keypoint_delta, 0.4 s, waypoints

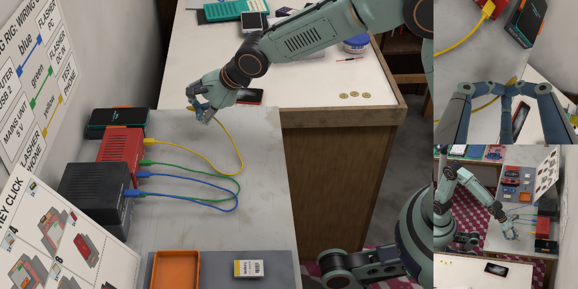R -81 676 872, -55 78 30, 5 -33 94, 0, tips 0 -9 133, 5 3 131, -8 6 133. Camera 1535, -3 67 74, 100 5 0

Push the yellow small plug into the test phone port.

R478512525483494468474496459t500508495i493495495m509493492
